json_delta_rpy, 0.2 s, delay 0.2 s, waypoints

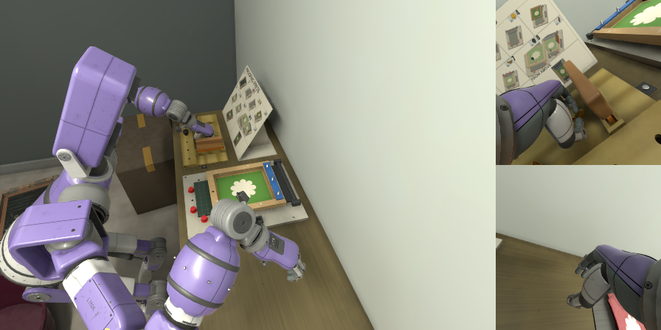R 551 -327 192, 0 0 -100, 91 -41 0, 46, tips 15 17 125, 21 77 126, 4 77 126, -13 77 122. L 441 373 7, 0 0 -100, -100 9 0, 4, tips 18 -33 106, 18 -59 108, 7 -44 67, -10 -40 60. Base. Camera 412 -584 822, 16 69 -71, 97 -23 0

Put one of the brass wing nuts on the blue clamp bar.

{"right": {"rotation": {"roll": 0.0, "pitch": 0.0, "yaw": 0.6}, "thumb": {"thumb_x": -0.1, "thumb_y": -0.7, "thumb_z": 0.0}, "index": {"index_x": -0.1, "index_y": -0.7, "index_z": 0.0}, "middle": {"middle_x": 0.0, "middle_y": -0.9, "middle_z": 0.0}, "ring": {"ring_x": 0.0, "ring_y": -0.7, "ring_z": -0.1}}, "left": {"position": {"x": 0.0, "y": 0.0, "z": 23.0}, "rotation": {"roll": 0.0, "pitch": 0.0, "yaw": 0.5}, "grip": 0.00, "thumb": {"thumb_x": -0.6, "thumb_y": -1.1, "thumb_z": -0.7}, "index": {"index_x": 0.7, "index_y": 4.0, "index_z": -1.5}, "middle": {"middle_x": 0.0, "middle_y": 0.0, "middle_z": -1.2}, "ring": {"ring_x": 0.0, "ring_y": -0.8, "ring_z": -0.4}}, "base": {"forward": 0.3, "left": 0.0, "turn_left": 0.0}}
